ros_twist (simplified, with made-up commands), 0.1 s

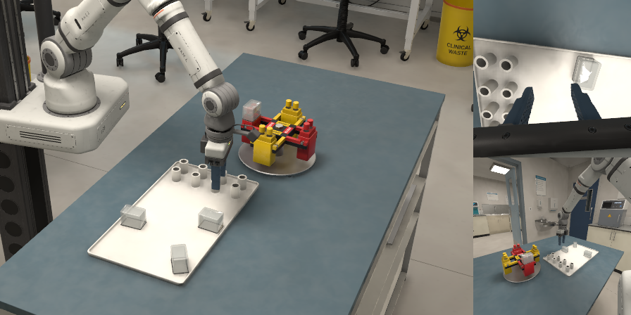R 565 -236 111, 0 0 -100, 2 -100 0, 52. Base. Camera 920 -1674 1093, -18 83 -53, 97 23 3

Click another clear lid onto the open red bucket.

twist: {linear: {x: -0.001, y: -0.158, z: -0.075}, angular: {x: -0.03, y: -0.07, z: -0.52}}
gripper: {position: 0.052}
cmd_vel: {linear: {x: 0.000, y: 0.000}, angular: {z: 0.00}}
